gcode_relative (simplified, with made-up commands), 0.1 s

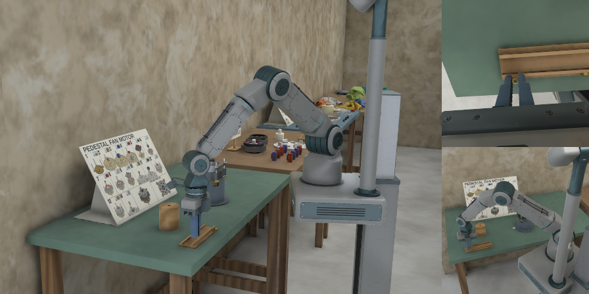R 488 380 863, 0 1 -100, -30 -95 -1, 9. Base. Camera 305 1854 1450, 7 -98 -21, -100 -7 1

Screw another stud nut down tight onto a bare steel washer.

G91 G1 X-2.3 Y-17.2 Z17.2 A0.0 B0.0 C5.2 S6.6
